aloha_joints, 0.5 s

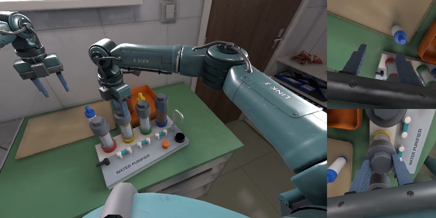R joints 92 2 -91 67 -87 90 -60, 509 39 1009, 0 0 -100, -82 -57 0, 39. L joints 102 27 -102 51 -77 92 41, 613 256 1064, 0 0 -100, 31 -95 0, 54. Torso joints 428. Base. Camera 110 -21 1362, 71 -18 -68, -25 -97 0
[1.784, 0.478, -1.787, 0.891, -1.348, 1.599, 0.709, 0.49, 1.614, 0.043, -1.595, 1.161, -1.518, 1.566, -1.056, 0.36, 0.428, 0.000, 0.000, 0.000]

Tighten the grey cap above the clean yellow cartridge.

[1.784, 0.478, -1.787, 0.891, -1.348, 1.599, 0.708, 0.49, 1.616, 0.044, -1.598, 1.163, -1.515, 1.563, -0.756, 0.24, 0.428, 0.000, 0.000, 0.000]
